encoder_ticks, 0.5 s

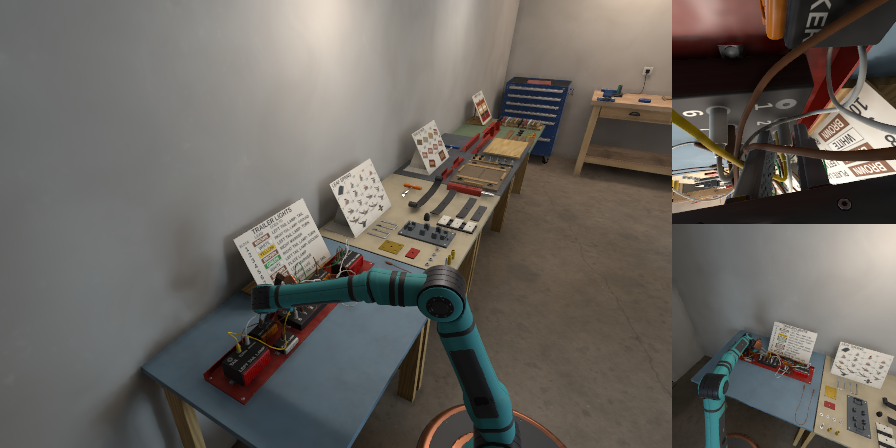R joints 19 19 91 -48 76 105, 732 -403 885, -24 -68 -69, 94 -33 0, 20. Base. Camera 584 721 1859, -2 -87 -49, -100 4 -1
2266,2260,3087,1504,2916,3241,20,0,0,2048

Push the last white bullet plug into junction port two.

2301,2174,3084,1638,2894,3276,20,0,0,2048
